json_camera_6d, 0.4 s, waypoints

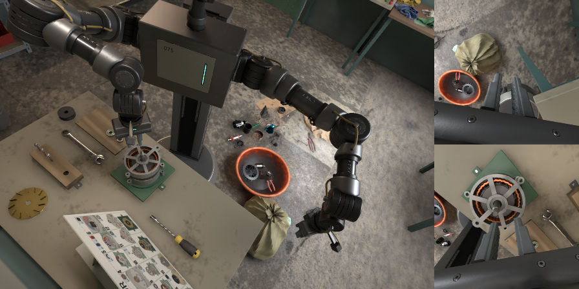R -287 -6 869, -19 56 81, -90 23 -37, 24. L 320 338 949, -19 56 81, -95 11 -30, 17. Base. Camera 973, 18 -55 -81
{"right": {"position": [-0.287, -0.006, 0.869], "rotation": [0.395, 0.796, -0.458, -0.899, 0.231, -0.373], "gripper": 0.024}, "left": {"position": [0.320, 0.338, 0.949], "rotation": [0.252, 0.825, -0.506, -0.948, 0.106, -0.300], "gripper": 0.017}, "base": [0.000, 0.000, 0.000]}

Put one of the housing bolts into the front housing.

{"right": {"position": [-0.449, -0.016, 0.885], "rotation": [0.378, 0.801, -0.464, -0.908, 0.221, -0.357], "gripper": 0.020}, "left": {"position": [0.319, 0.338, 0.948], "rotation": [0.252, 0.825, -0.506, -0.948, 0.107, -0.299], "gripper": 0.017}, "base": [0.000, 0.000, 0.000]}
